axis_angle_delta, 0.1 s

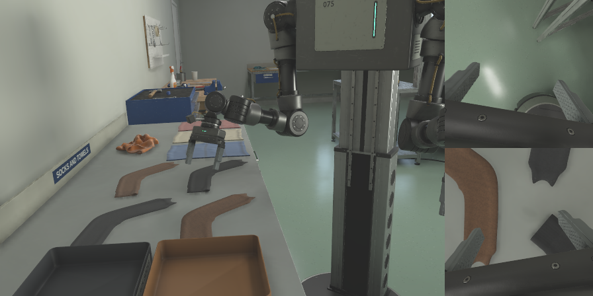R 425 -372 939, 42 -1 -91, -1 -100 0, 110. L 426 389 939, 43 0 -90, 0 -100 0, 110. Base. Camera 1308 409 1321, -76 -59 -27, -60 80 -5

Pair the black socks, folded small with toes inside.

right position: 0.1 0.0 -0.1
left position: 0.1 -0.1 0.0
base: 2.3 -0.1 -7.6
